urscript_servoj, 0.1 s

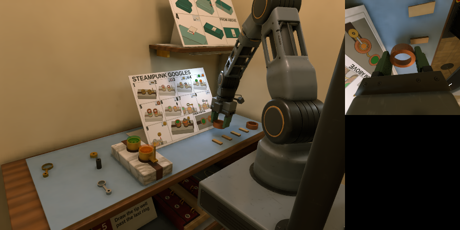R joints 29 25 119 7 35 -126, 410 -179 923, 5 6 -100, -100 -3 -5, 54. Torso joints 528. Base. Camera -129 553 1291, 71 -60 -36, -64 -77 3
servoj([0.5075, 0.4304, 2.0835, 0.1250, 0.6186, -2.2072])
rq_move(108)
set_torso([0.528])
set_base([0.000, 0.000, 0.0000])

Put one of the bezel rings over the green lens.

servoj([0.4061, 0.3444, 2.1579, 0.3268, 0.6396, -2.3893])
rq_move(141)
set_base([0.000, 0.000, 0.0001])
